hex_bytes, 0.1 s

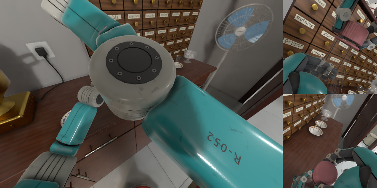R -94 121 341, -18 88 43, 91 -1 41, 26, tips 6 12 81, 17 47 83, 4 49 83, -6 28 37, -14 27 34. L -79 185 356, 83 0 56, 55 18 -81, 31, tips 11 0 83, 14 -41 83, 4 -40 83, -8 -46 81, -19 -65 70. Camera 376, 0 68 73, 100 0 0

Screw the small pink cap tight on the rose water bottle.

8008008008008008008698067E27FF8038178017FC819802800800800800800800800800800800800800BEB800800800800800800800800800800800800800800800
